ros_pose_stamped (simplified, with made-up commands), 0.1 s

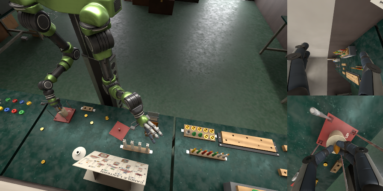R 323 -149 117, 1 0 -100, -68 -73 0, 4, tips 0 -10 144, 12 11 145, -12 11 146. L 338 665 411, 49 86 -14, -7 -12 -99, 126, tips 0 75 145, 12 -74 147, -12 -74 147. Base. Camera 619 694 1176, -54 -21 -81, -40 92 3
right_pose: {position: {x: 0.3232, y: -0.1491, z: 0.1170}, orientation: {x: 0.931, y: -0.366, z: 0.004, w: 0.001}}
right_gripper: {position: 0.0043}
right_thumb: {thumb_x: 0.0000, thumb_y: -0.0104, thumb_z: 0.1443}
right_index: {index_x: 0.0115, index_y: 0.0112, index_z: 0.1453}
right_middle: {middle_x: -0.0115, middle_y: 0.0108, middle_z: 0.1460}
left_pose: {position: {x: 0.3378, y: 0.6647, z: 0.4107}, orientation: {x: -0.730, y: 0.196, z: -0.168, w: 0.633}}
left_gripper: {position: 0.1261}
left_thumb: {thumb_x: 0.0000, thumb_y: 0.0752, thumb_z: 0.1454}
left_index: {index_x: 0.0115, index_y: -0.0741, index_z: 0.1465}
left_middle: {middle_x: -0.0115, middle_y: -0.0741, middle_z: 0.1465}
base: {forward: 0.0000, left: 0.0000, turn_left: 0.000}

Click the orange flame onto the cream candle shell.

right_pose: {position: {x: 0.3219, y: -0.1496, z: 0.1067}, orientation: {x: 0.931, y: -0.366, z: 0.002, w: 0.000}}
right_gripper: {position: 0.0000}
right_thumb: {thumb_x: 0.0000, thumb_y: 0.0020, thumb_z: 0.1391}
right_index: {index_x: 0.0115, index_y: 0.0008, index_z: 0.1413}
right_middle: {middle_x: -0.0115, middle_y: -0.0006, middle_z: 0.1417}
left_pose: {position: {x: 0.3383, y: 0.6643, z: 0.4108}, orientation: {x: -0.730, y: 0.196, z: -0.167, w: 0.633}}
base: {forward: 0.0001, left: -0.0001, turn_left: 0.000}
